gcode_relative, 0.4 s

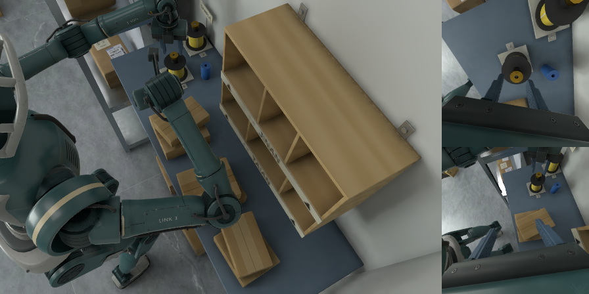R 381 -92 313, 20 54 -82, 94 -34 0, 82. L 610 113 141, 0 0 -100, 64 -77 0, 46. Base. Camera 116 -558 1053, 34 29 -90, 69 -72 2

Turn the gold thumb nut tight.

T2 G91 G1 X0.3 Y0.3 Z-1.4 A0.0 B0.0 C23.9 S39.1
